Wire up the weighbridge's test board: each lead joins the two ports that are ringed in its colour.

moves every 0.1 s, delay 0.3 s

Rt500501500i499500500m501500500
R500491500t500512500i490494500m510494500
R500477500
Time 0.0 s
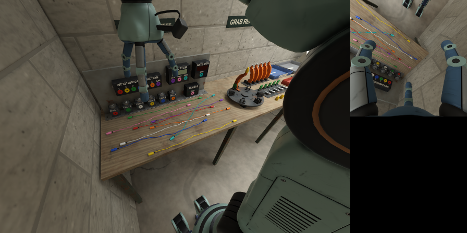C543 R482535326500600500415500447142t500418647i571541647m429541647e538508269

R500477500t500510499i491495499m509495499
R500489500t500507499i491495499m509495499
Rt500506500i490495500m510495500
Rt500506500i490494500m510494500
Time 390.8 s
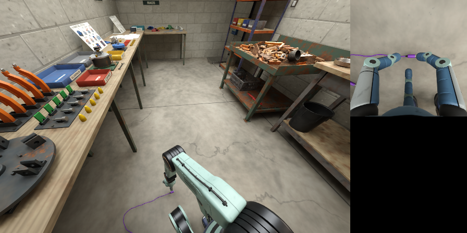C543 R489790330496600502599504484040t500472646i524514647m476514646e500641319

R501509493
hold
R500500500
hold
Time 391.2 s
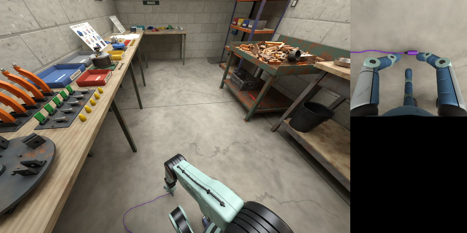C543 R491798325498600499599502485040t500472646i524514647m476514646e502648315

hold
R501507501
R502515502501500500500
R503520502
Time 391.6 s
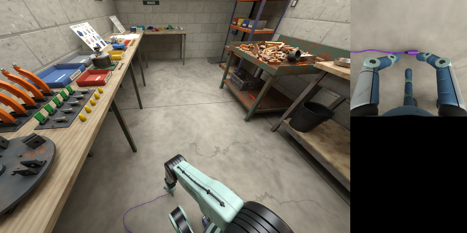C543 R491798325498600499599502485040t500472646i524514647m476514646e502649314

R502522502501499501500
R501522502501499501500
R501520501
R500516501
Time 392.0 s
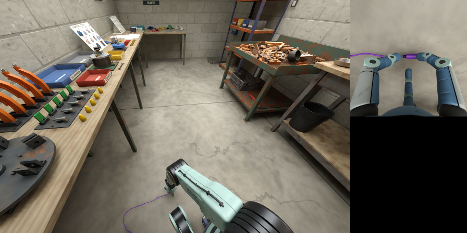C543 R492806326498600500599502485040t500472646i524514647m476514646e506658310

R500512500
hold
R500505499
Rm501500501
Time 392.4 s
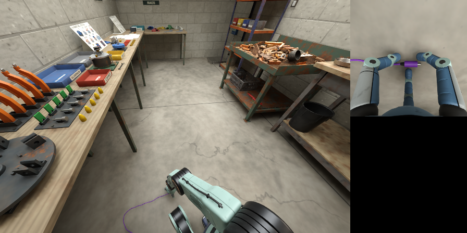C543 R492812326497600501599503486040t500472646i524514646m475514646e511666304

hold
Rt500505500i497498501m503499501
R500504498
R500503498
Rt500505500i496497500m504498500
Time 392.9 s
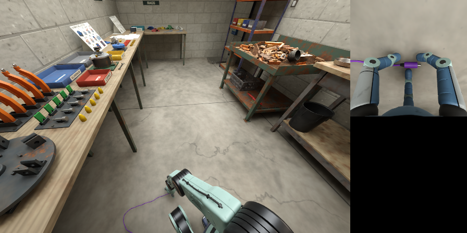C543 R492812326498600501599502486040t500472646i524514646m475514646e511667303

Rm504498500
R500500499t500505500i495497500
R500495499t500505500m500501500
R500488500t500505500i495497500
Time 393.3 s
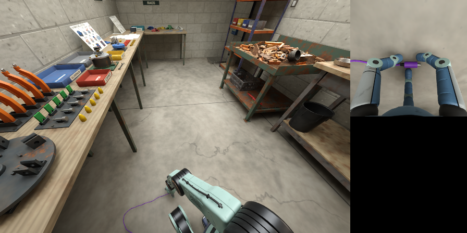C543 R492812326498600501599502486036t500477646i523514647m475514646e511667303

R500484500t500505500i495497500
R500489500t500505500i495497500
R500496499t500505500i495497500
R499499500t500505500i495497500
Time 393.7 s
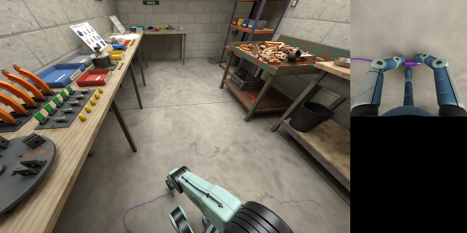C543 R492809326497600501599503486027t500484646i519511647m477514646e509663306

Rt500505500i495497500
R500500500t500505500i495497500
Rt500505500i495497499
Rt500503500i495497499
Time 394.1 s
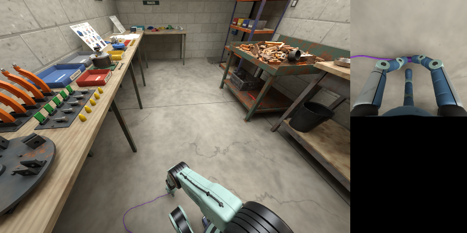C543 R492807326497600501599503486020t500490647i513507647m475514647e507659309

Ri495497499
Rt500503498i496497497m504498499
Rt500504498i495497497m505497499
Rt500501499i496497499m504498500
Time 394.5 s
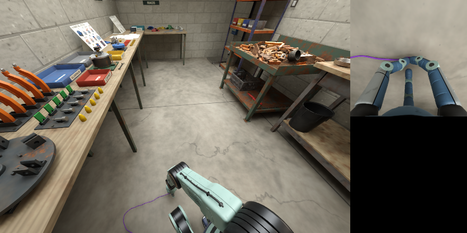C543 R492807326497600501599503486013t500495647i508505648m475514647e507659309

Rt500501500m503498501
Rm503498501
Rt500485500i510505499
Rt500481499i517509499m495502500
Rt500480499i516509499
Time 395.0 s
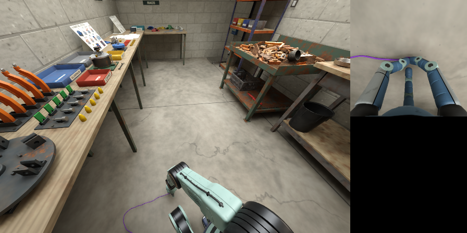C543 R492807326497600501599503486009t500495647i507505648m480512646e507659309

Rm495503500
Rt500495500
hold
hold
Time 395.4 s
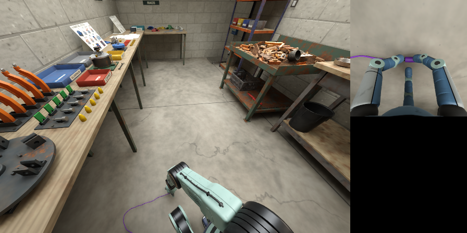C543 R492807326497600501599503486034t500475646i521512647m477513647e507659309

hold
R501506499
R501512499
R501513499
R500510500
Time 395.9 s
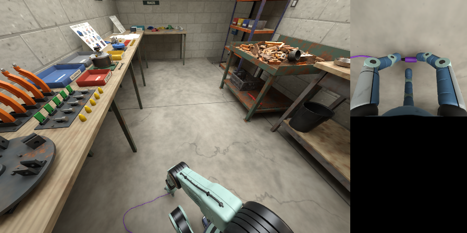C543 R492807326497600501599503486039t500472647i524514647m476514647e508661308

R500506500
R500503500
R500502500
hold
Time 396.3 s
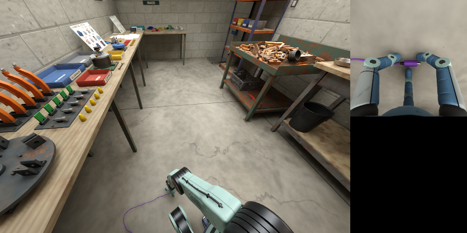C543 R492812326497600501599503486039t500472647i524514647m476514647e511666304

hold
Rt500505500i496498500m504498500
hold
Rt500505500
Rt500505500i495497500m505498500
Rt500505500i495497500m505498500
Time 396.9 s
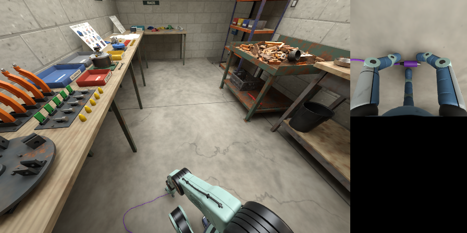C543 R492812326497600501599503486039t500473647i524514647m476514646e511666304

Rt500505500i495497500m501500500
Rt500505500i494497499
Rt500505500i493496499
Rt500505500
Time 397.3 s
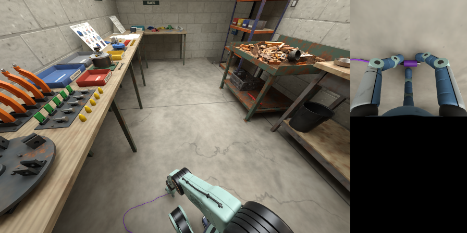C543 R492812326498600501599502486032t500480647i522512647m476513647e510666304

Rt500505500
Rt500505500i493495499
Rt500505500
Rt500505500i498498499
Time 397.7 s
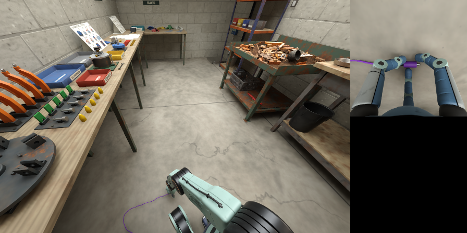C543 R492812326498600501599503486027t500487647i520513648m476513647e510666304

Rt500505500
Rt500502499i494495498m504498499
Rt500505496i487491495m510494496
Rt500509494i481488491m516490493
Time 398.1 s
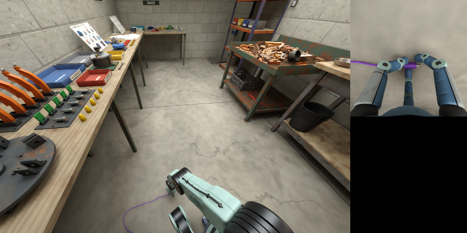C543 R492811326498600502599503486022t500492647i519513648m477513647e510666304

Rt500511494i482489491m517490492
Ri490494494
Rm515489493
hold
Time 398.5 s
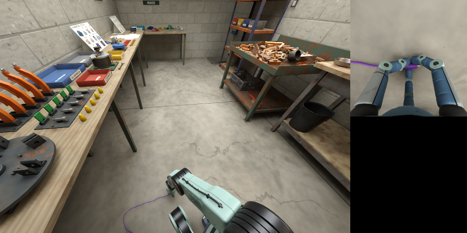C543 R492812326498600501599503486009t500495645i508505643m481513646e511667304

hold
R500498500
R500495500
R500491501
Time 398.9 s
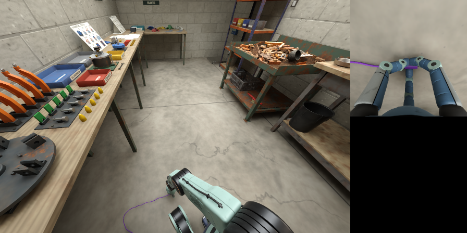C543 R492812326497600501599503486008t500496645i507505643m481513646e511667304

R500487500
R500482501
R500478500
R500475500
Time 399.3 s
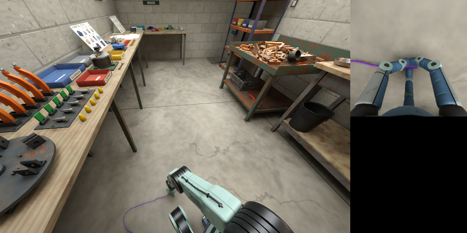C543 R492810326497600501599503486008t500496645i507505643m481513646e509664306

R500476499
R500485500m514488492
hold
hold
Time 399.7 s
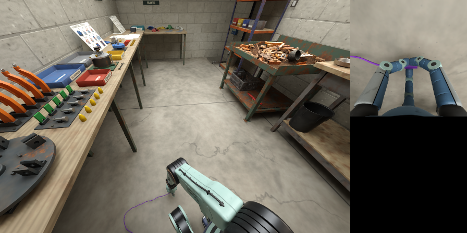C543 R492799326497600501599503486008t500495645i507505643m481512646e503649315

R500500500
hold
hold
R498496503501497500500
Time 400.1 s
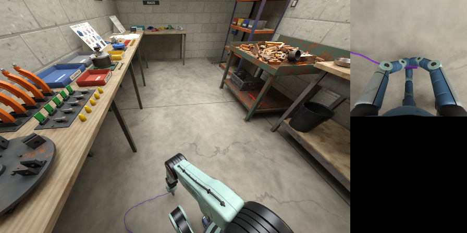C543 R492797326497600501599503486008t500495645i507505643m481512646e503648315

R496491506502494501500
R495486509503492501500
R495483510503490501500
R493479512504488501500
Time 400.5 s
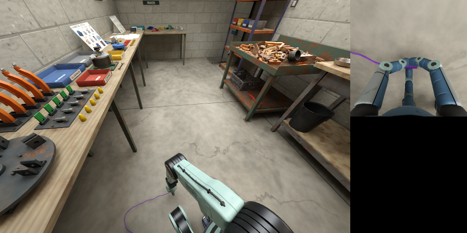C543 R492796326497600501599503487008t500495645i507505643m481512646e502647316

R492475513505486501500
R492472514506484501500
R492469514506483501500
R492466514506482501500m513487492
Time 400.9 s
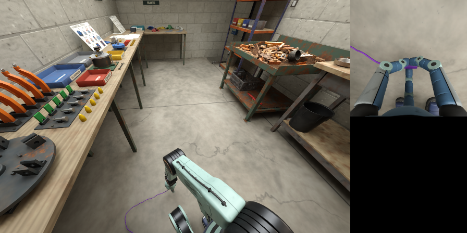C543 R489788331494600507600506505008t500495645i507505643m481512646e499637320

R493466512507482501500
R493464512507482501500
R492461513507483501500
R491458516508483501500
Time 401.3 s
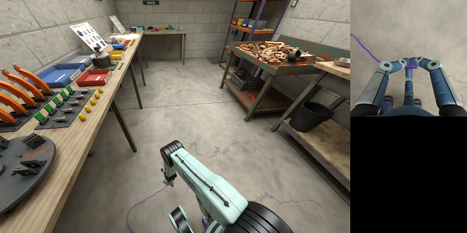C543 R485774337490598514595506531008t500495645i507505643m481512646e497623324

R491455518509483500500
R490453519510483500500
R490451520511484500500
R491450521511486500500
